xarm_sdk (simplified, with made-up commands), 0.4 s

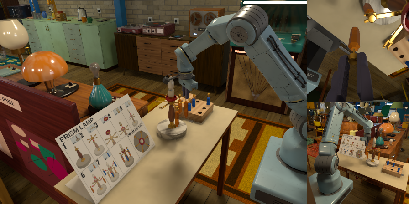R 563 -25 271, -1 -1 -100, 84 -54 0, 13. Camera 113 850 760, 52 -71 -47, -82 -56 -6
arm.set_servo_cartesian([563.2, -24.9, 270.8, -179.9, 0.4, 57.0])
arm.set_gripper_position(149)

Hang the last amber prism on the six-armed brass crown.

arm.set_servo_cartesian([628.5, 40.8, 249.8, -179.9, 0.6, 46.9])
arm.set_gripper_position(0)
